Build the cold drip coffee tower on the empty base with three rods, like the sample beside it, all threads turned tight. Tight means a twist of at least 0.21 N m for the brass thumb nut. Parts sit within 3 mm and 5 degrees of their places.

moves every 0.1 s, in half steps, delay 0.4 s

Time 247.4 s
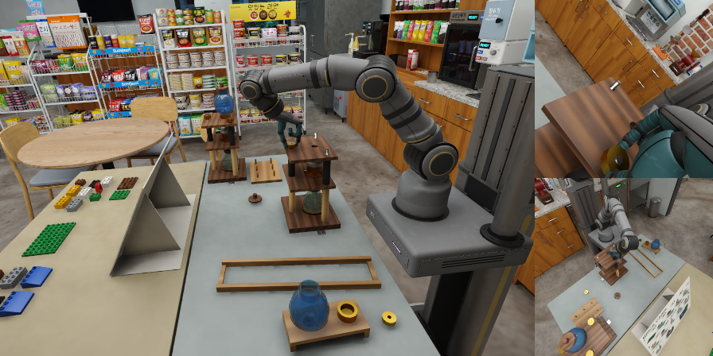C527 R517589475500600500597500524011t509523604i513556605m506537553e565538440

Rt499499500i500501500
Rt499499500i500501500
Rt500498500i500501500
R500500500500502500500i500502500
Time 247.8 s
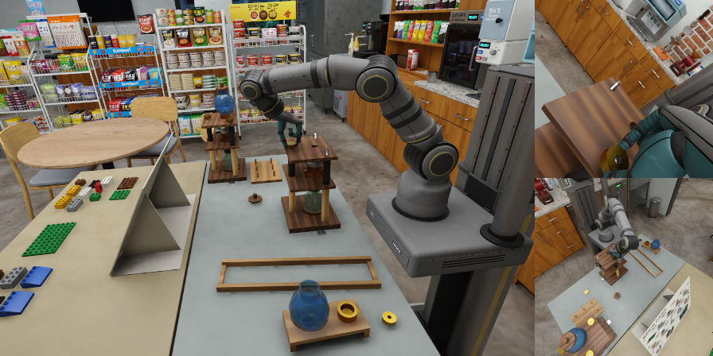C527 R517589475500600501597500524012t510522604i513557605m506537553e566538440

Rt502491500i500507500m500499503
Rt503490500i500512500m500500505
Rt503492500i500509500m500500505
Ri500503500m500500505
Rt501499500m500500505
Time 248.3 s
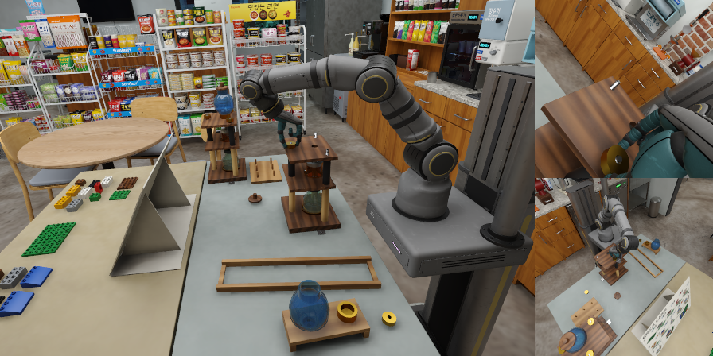C527 R517589475500600500597500523016t509519604i513560605m506537553e565538440

hold
R500490500
R500470500
R501456498500498500500
